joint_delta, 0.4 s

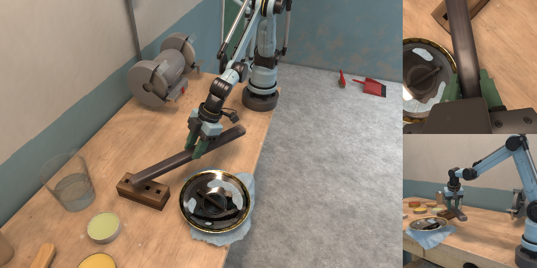R joints -38 26 119 -14 71 31, 422 269 120, 40 2 -91, 16 -99 5, 33. Camera 616 798 713, -28 -67 -68, -92 39 -1

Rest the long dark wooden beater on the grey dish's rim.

R431597487549463410467
